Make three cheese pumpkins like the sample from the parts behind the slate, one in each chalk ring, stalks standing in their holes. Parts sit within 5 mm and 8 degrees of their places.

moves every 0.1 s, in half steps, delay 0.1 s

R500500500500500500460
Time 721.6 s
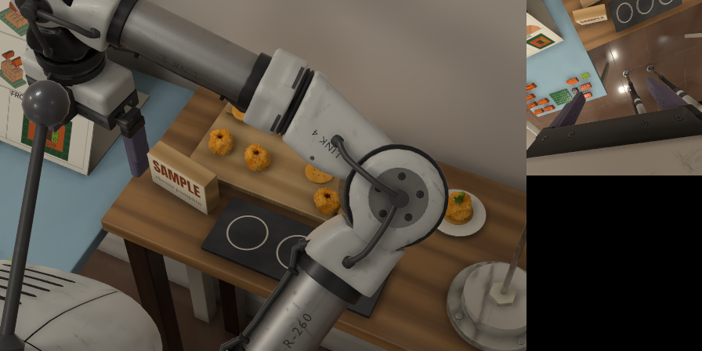C552 R450688407500600500583500444110e526662371

R514506504500500500460
R533518509500498500460
R556532514500496500500
R573546519500494500500
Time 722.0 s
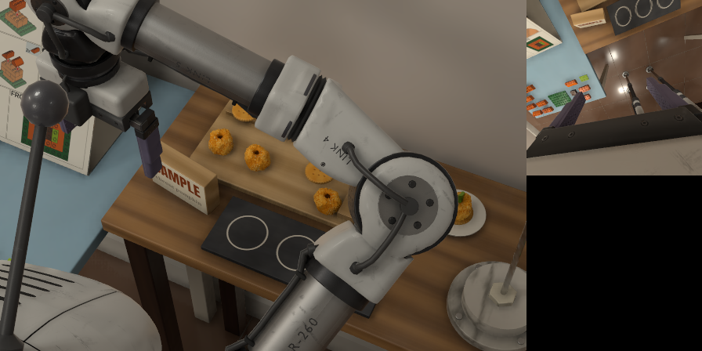C552 R459693409500600500584500446106e531667370

R579558522500494500500
R576564521500496500461e550536458
R573568519500496500500e544520448
R572570517502494499500
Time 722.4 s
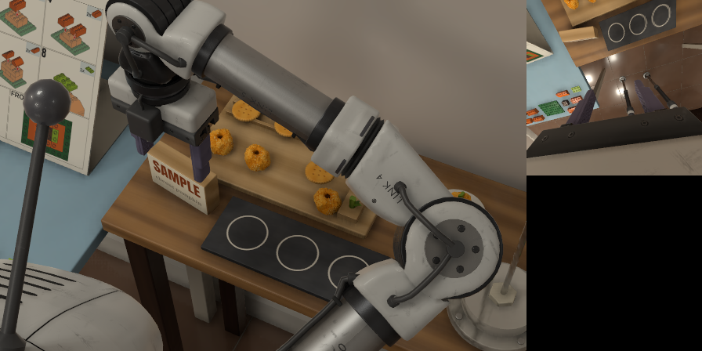C552 R473706413500600500586500449060e541675361

R568574519502494499500e535530457
R564578519500494500500e530520455
R559576515
R551574513500496500500
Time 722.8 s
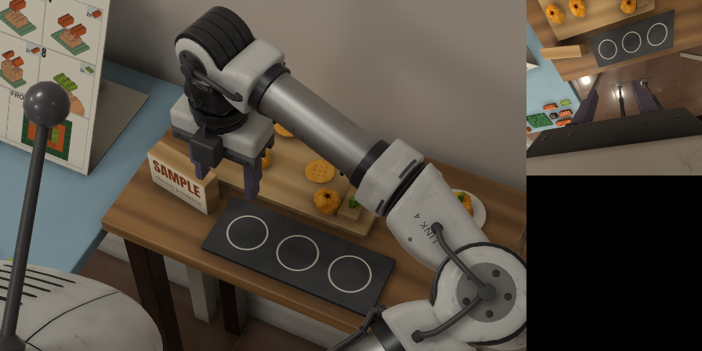C552 R487722416500600500588500452060e548682353

R540562510500494500500
R527544508
R514526504502498499500
R505510502
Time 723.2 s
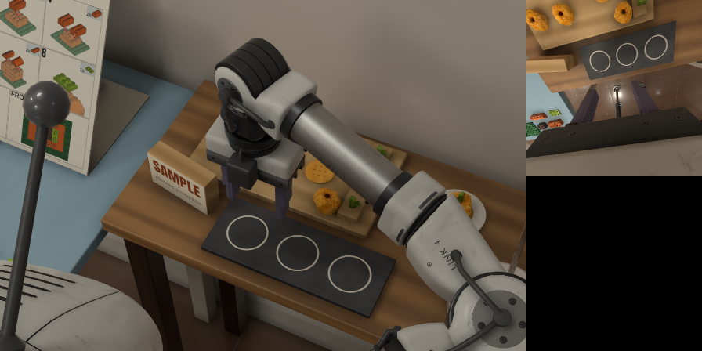C552 R493732418500600500589500455060e551689350

hold
hold
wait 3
R499502519
R496504541
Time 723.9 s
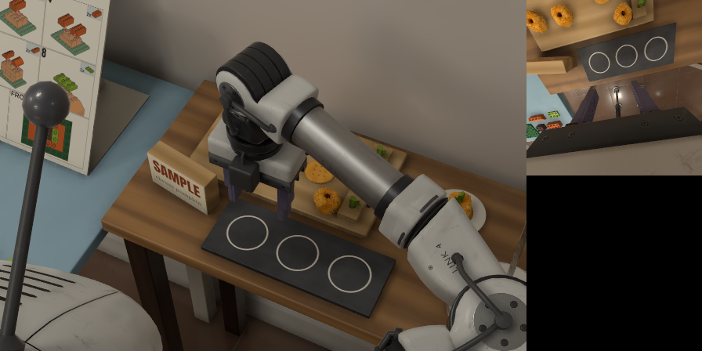C552 R494733418500600500589500455060e551689351

R492510567502500499500
R491516586503500498500
R490524595503500498500
R491528597503500498500
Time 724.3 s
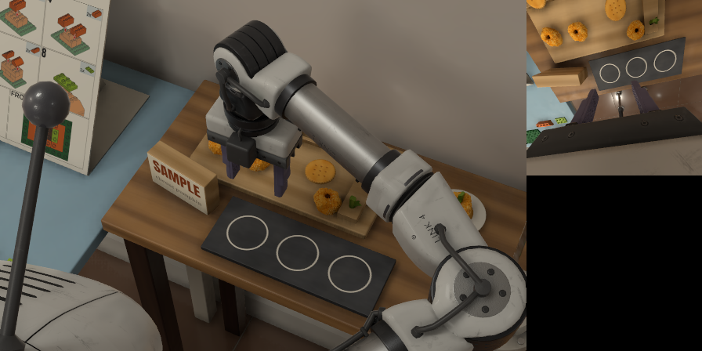C552 R492735433501600501589500455060e545690364

R490532595503500498500
R490534595503500498500
R490536595503500498500
R491536594504500500500
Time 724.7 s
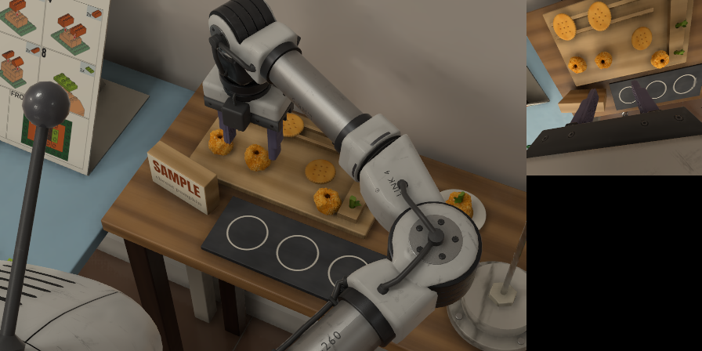C552 R490743457502600503589499455060e535694378

R491536594506500499500
R490536593
R489530587503500498500
R491524577503500498500
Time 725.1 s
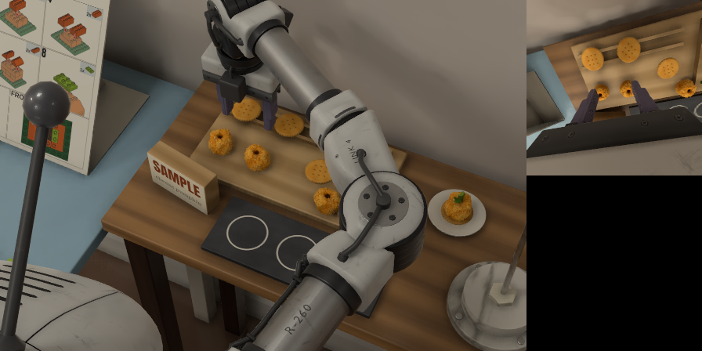C552 R489750474503600505589500455060e522698391

R495516556503500498500
R497510536503500498500
R498504517
hold
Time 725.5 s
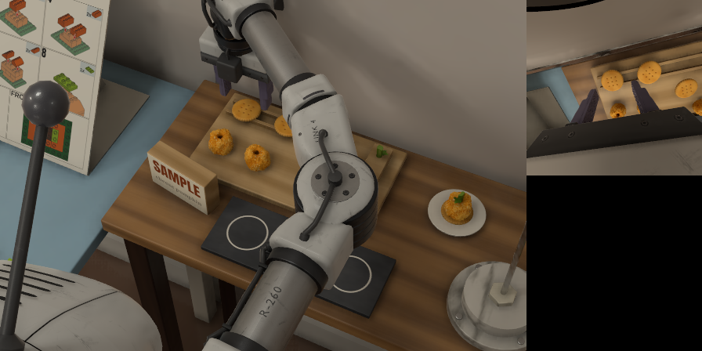C552 R487752485504600507589499455060e515699396

hold
hold
hold
R501512502
R501526502503500501500
